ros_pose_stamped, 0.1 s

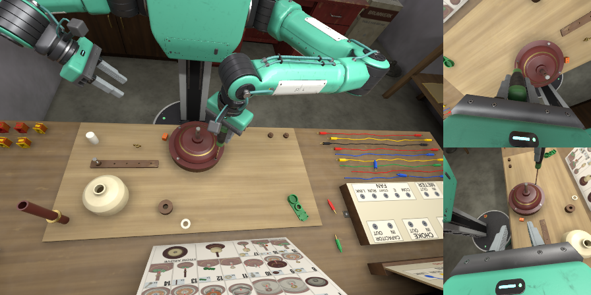R 412 -216 260, 0 67 -74, 100 1 1, 44. L 530 70 210, 1 0 -100, -65 -76 0, 29. Base. Camera 848 -26 694, -49 16 -86, 6 99 15
right_pose: {position: {x: 0.4124, y: -0.2162, z: 0.2601}, orientation: {x: -0.656, y: -0.662, z: -0.257, w: 0.253}}
right_gripper: {position: 0.0443}
left_pose: {position: {x: 0.5302, y: 0.0704, z: 0.2100}, orientation: {x: 0.938, y: -0.348, z: 0.005, w: 0.000}}
left_gripper: {position: 0.0288}
base: {forward: 0.0000, left: 0.0000, turn_left: 0.000}

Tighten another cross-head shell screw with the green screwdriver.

right_pose: {position: {x: 0.4128, y: -0.2161, z: 0.2601}, orientation: {x: -0.656, y: -0.662, z: -0.257, w: 0.253}}
left_pose: {position: {x: 0.5305, y: 0.0699, z: 0.2112}, orientation: {x: 0.941, y: -0.340, z: 0.004, w: 0.000}}
left_gripper: {position: 0.0001}
base: {forward: 0.0000, left: 0.0000, turn_left: -0.001}
